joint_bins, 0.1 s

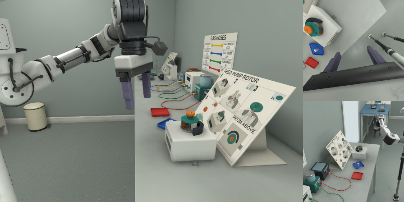R joints 4 106 66 120 69 101 -40, 395 -356 236, 7 -6 -100, -100 -3 -7, 81. Torso joints 629. Camera 4 -609 382, 83 46 -31, 48 -88 1

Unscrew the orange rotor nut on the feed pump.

127 127 134 117 132 125 148 171 128
